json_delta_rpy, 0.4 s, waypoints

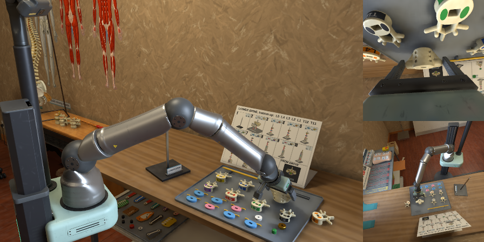R 722 -290 58, 62 15 -77, -24 97 0, 100. Base. Camera -198 -1058 754, 49 81 -33, 85 -52 -1

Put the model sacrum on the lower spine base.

{"arm": {"position": {"x": -15.1, "y": 32.7, "z": 70.0}, "rotation": {"roll": 0.0, "pitch": -0.1, "yaw": 5.4}, "grip": 0.84}, "base": {"forward": -0.1, "left": 0.1, "turn_left": 0.0}}
